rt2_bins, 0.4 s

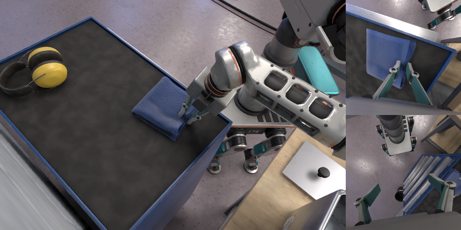R 342 12 1183, 0 0 -100, 0 100 0, 144. L 476 380 992, 22 -17 -96, -76 58 -27, 20. Camera 600 775 1596, -11 -54 -83, -99 5 10

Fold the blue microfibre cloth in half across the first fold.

0 128 128 128 128 128 128 0 130 126 128 128 127 128 230
